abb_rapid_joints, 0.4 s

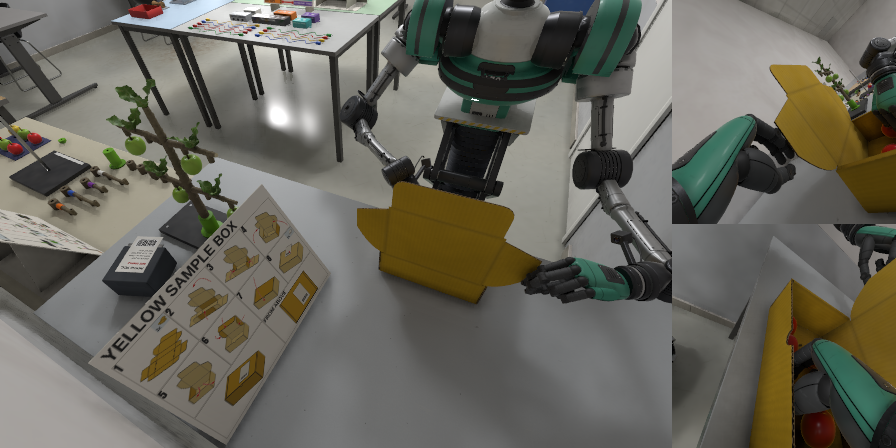R joints 39 31 -47 98 62 -66 -30, 467 -38 798, 0 0 -100, 31 95 0, 5, tips 15 37 125, 23 57 126, 6 57 125, -10 40 67, -22 39 60. L joints 41 16 9 62 94 -81 -81, 617 190 934, 32 -70 -64, -26 58 -77, 5, tips 15 -37 124, 23 -57 125, 6 -57 125, -10 -40 66, -22 -39 60. Torso joints 253. Base. Camera 1045 15 1497, -57 -33 -75, -44 90 -6
T_ROB_R: MoveAbsJ [39.2,31.1,-46.5,97.7,62.2,-66.3,-30.3], vmax, fine, tool0;
T_ROB_R: g_MoveTo 4.5;
T_ROB_R: Set_thumb [14.8,37.5,124.8];
T_ROB_R: Set_index [23.5,56.7,125.8];
T_ROB_R: Set_middle [6.2,57.3,125.2];
T_ROB_R: Set_ring [-9.8,40.1,66.6];
T_ROB_R: Set_little [-21.7,39.1,60.0];
T_ROB_L: MoveAbsJ [41.3,15.8,8.5,61.5,93.7,-81.0,-81.2], vmax, fine, tool0;
T_ROB_L: g_MoveTo 5.3;
T_ROB_L: Set_thumb [15.4,-36.6,124.0];
T_ROB_L: Set_index [23.2,-57.1,125.1];
T_ROB_L: Set_middle [6.1,-56.6,125.1];
T_ROB_L: Set_ring [-9.6,-40.0,66.1];
T_ROB_L: Set_little [-21.6,-39.0,59.6];
Set_torso [252.8];
Set_base [0.0,0.0,0.0];

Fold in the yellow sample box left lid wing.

T_ROB_R: MoveAbsJ [38.3,30.7,-47.0,95.9,62.0,-64.8,-31.7], vmax, fine, tool0;
T_ROB_R: g_MoveTo 5.6;
T_ROB_R: Set_thumb [14.8,36.8,124.4];
T_ROB_R: Set_index [23.5,57.3,125.6];
T_ROB_R: Set_middle [6.2,57.4,125.2];
T_ROB_R: Set_ring [-9.8,40.2,66.8];
T_ROB_R: Set_little [-21.4,39.1,60.3];
T_ROB_L: MoveAbsJ [42.0,15.8,8.4,60.5,93.6,-81.0,-81.5], vmax, fine, tool0;
T_ROB_L: g_MoveTo 4.9;
T_ROB_L: Set_thumb [15.3,-36.3,123.9];
T_ROB_L: Set_index [23.2,-57.0,125.1];
T_ROB_L: Set_middle [6.6,-56.4,125.0];
T_ROB_L: Set_ring [-10.0,-39.9,65.9];
T_ROB_L: Set_little [-21.4,-39.4,59.5];
Set_torso [251.9];
Set_base [0.0,0.2,0.0];
